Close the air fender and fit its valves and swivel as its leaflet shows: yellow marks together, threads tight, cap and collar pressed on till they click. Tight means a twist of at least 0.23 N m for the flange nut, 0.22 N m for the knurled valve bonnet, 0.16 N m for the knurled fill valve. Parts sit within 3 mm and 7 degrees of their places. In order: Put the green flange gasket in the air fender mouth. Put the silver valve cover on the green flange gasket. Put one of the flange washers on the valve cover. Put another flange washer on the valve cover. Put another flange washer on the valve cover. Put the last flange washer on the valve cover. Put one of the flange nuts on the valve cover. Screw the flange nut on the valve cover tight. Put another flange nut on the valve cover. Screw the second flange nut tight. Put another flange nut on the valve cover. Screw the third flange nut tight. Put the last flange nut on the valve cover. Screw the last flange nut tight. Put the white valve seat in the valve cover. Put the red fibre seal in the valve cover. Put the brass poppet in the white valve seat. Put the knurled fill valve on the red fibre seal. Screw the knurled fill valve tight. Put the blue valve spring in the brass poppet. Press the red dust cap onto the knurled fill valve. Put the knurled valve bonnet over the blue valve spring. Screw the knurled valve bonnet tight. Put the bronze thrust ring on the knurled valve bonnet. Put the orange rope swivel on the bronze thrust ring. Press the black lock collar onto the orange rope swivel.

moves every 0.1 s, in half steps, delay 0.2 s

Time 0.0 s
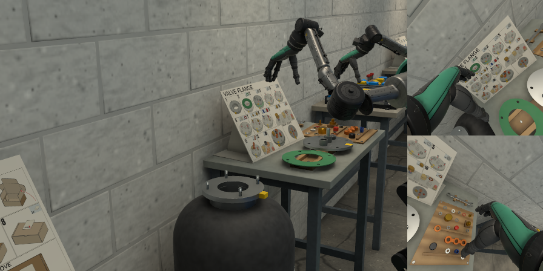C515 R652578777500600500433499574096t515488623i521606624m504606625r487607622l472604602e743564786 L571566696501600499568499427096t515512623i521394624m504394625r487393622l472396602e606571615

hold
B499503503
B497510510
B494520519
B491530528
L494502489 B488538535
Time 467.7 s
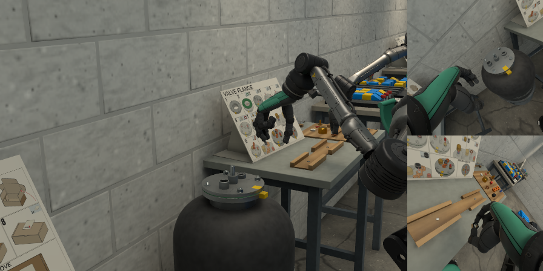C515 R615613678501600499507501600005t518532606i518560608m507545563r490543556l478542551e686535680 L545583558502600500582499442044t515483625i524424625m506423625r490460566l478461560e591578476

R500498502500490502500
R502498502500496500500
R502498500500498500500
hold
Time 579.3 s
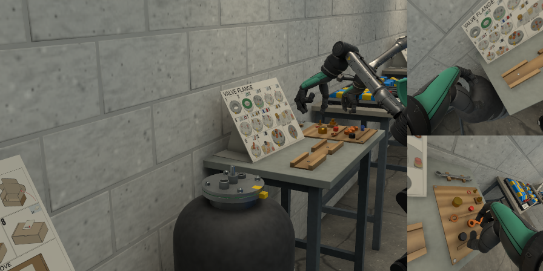C515 R652613762499600499482501598016t517525607i517568607m506543574r491540565l479539560e727533769 L588583642501600500584499446044t515483625i524424625m506423625r490460566l478461560e637578560

B498478492
B498483493
B499488495
B500493498
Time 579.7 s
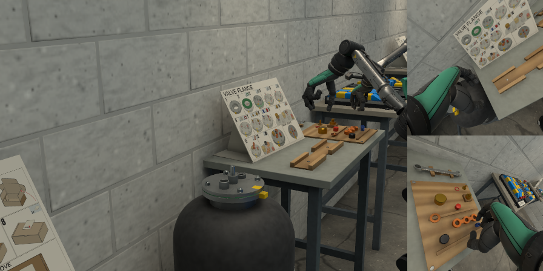C515 R664613772499600499485501599016t517525607i517568607m506543574r491540565l479539560e740533777 L596583653501600500582499443044t515483625i524424625m506423625r490460566l478461560e643578571

hold
hold
hold
hold
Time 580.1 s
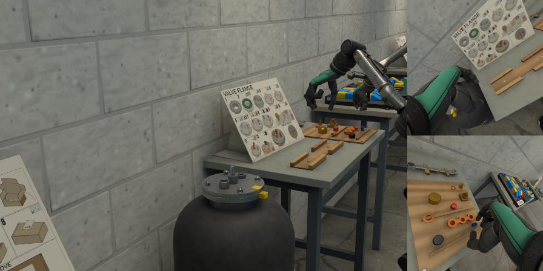C515 R666613774499600499486501599016t517525607i517568607m506543574r491540565l479539560e743533779 L597583656501600500582499443044t515483625i524424625m506423625r490460566l478461560e644578574

hold
hold
hold
hold
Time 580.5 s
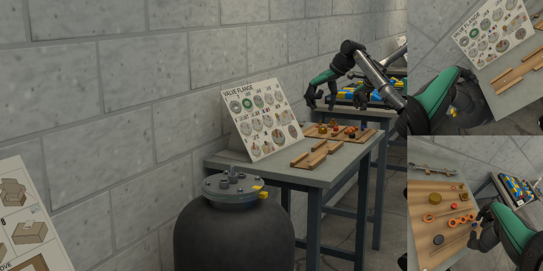C515 R666613773499600499486501599016t517525607i517568607m506543574r491540565l479539560e743533779 L597583655502600500582499443044t515483625i524424625m506423625r490460566l478461560e644578574

R485506515t500497499i500503500
R467514532t500496499i500504500
R447522553
R434526564
R426530573502500500500
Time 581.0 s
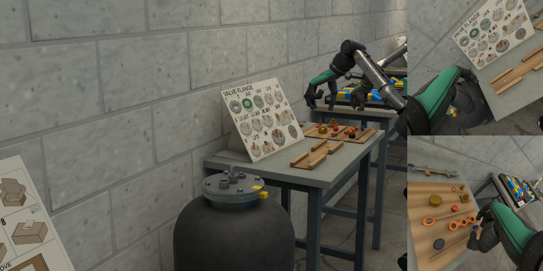C515 R663614776499600499486501599019t517523606i517571607m506543574r491540565l479539560e741534779 L597583655501600500582499443044t515483625i524424625m506423625r490460566l478461560e644578574

R422532576
R421532578
R422532576
R429530569
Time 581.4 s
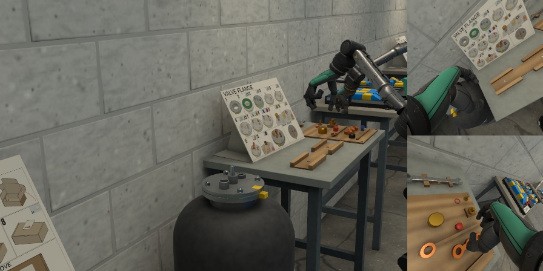C515 R648620791500600499486501599022t517521606i517572607m506543574r491540565l479539560e731541778 L597583655501600500582499443044t515483625i524424625m506423625r490460566l478461560e644578574

R437526561
R456516544
R472510527
R485504513
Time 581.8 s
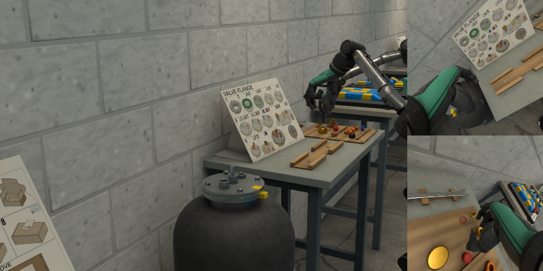C515 R634626806501600499486501599022t517521606i517572607m506543574r491540565l479539560e718551774 L597583655501600500582499443044t515483625i524424625m506423625r490460566l478461560e644578574

R493502507
R495500503502500500500
Re500512502
R500500502
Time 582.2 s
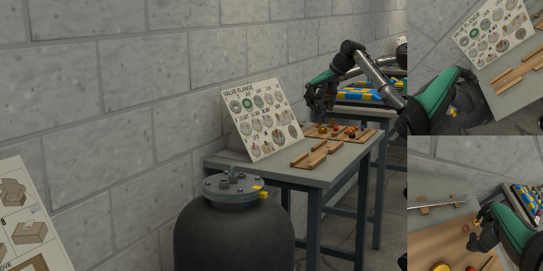C515 R630628810500600499486500599022t517521606i517572607m506543574r491540565l479539560e714555771 L597583655501600500582499443044t515483625i524424625m506423625r490460566l478461560e644578574

hold
hold
hold
R500518500
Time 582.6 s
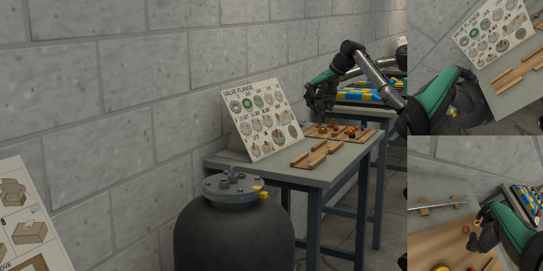C515 R629628810500600500486500599022t517521606i517572607m506543574r491540565l479539560e714557772 L597583655502600500582499443044t515483625i524424625m506423625r490460566l478461560e644578574

R502538500
R502554500
R502554500500502502500
R500542500
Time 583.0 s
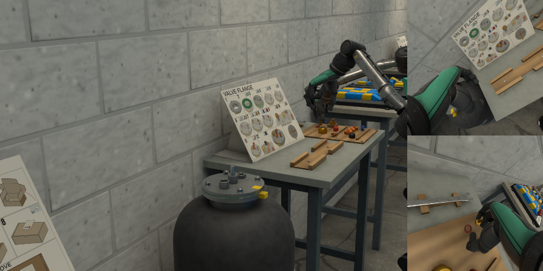C515 R630633810500600500486500599022t517521606i517572607m506543574r491540565l479539560e714559771 L597583655502600500582499443044t515483625i524424625m506423625r490460566l478461560e644578574

R500528500
R500512500
hold
Ri499500501
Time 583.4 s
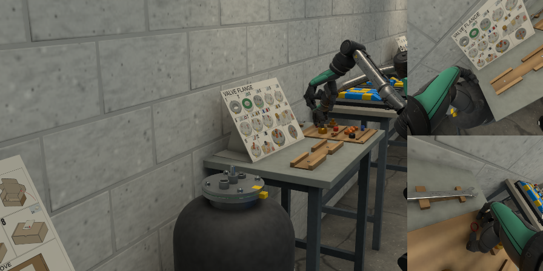C515 R630641811499600500487500599021t517521606i517572607m506543574r491540565l479539560e713564770 L597583655502600500582499443044t515483625i524424625m506423625r490460566l478461560e644578574

Ri499500501
Rt500502501i500498501
Rt500505501i500496501
hold
Ri500495501
Ri501495500
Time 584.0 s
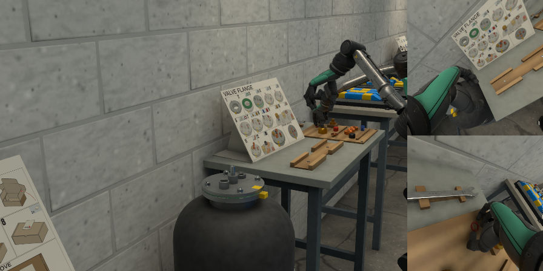C515 R630641811499600500487500599018t517524607i517570607m506543574r491540565l479539560e713564770 L597583655502600500582499443044t515483625i524424625m506423625r490460566l478461560e644578574

Rt501502499i501495500
Ri501495500
Rt500503500i500495501
Rt500502500i500500501
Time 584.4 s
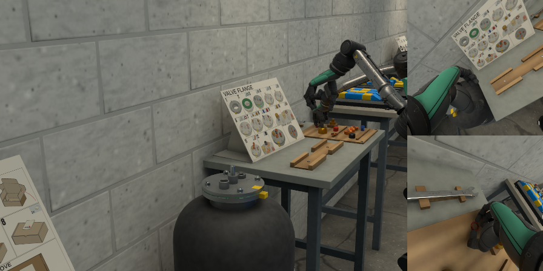C515 R630641811499600500487500599012t517527606i518564607m506543574r491540565l479539560e713564770 L597583655502600500582499443044t515483625i524424625m506423625r490460566l478461560e644578574

Rt500501499i500499499m500500499l500500499
Rt500503499i500497498m500500497r500500498l500500497
Rt500502499r500500497
Rt500503499i501495499m500500497
R502492500t500503499i501494498m500500497r499500497l500500498
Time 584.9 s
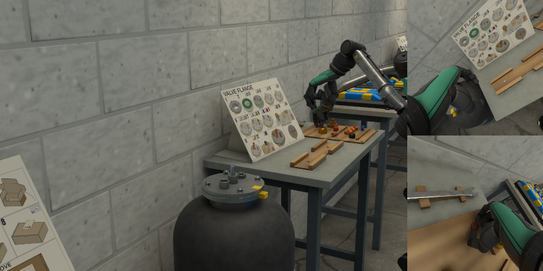C515 R630641811499600500487500599010t517528606i518563607m507543573r491540565l479539559e713564770 L597583655502600500582499443044t515483625i524424625m506423625r490460566l478461560e644578574

R502478500m500500497r499500497l501501498
R500456500m500500497l501501498
R506440499t500504498m500500497r500501497l501501498
R531434488
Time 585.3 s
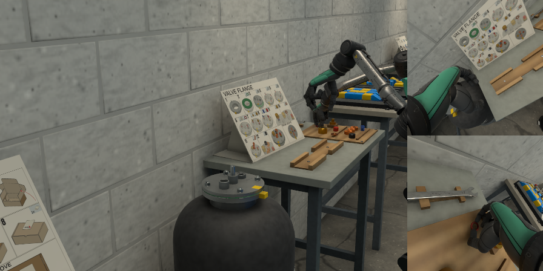C515 R630639810499600500487500599010t517529607i518563608m507543569r490540561l479540556e713563771 L597583655502600500582499443044t515483625i524424625m506423625r490460566l478461560e644578574

R560440477m500500497r500501497l500500498e562448539
R582452469500502498500e582450541
R593464463m500500497r500501498l500500498
R597470462498504500500
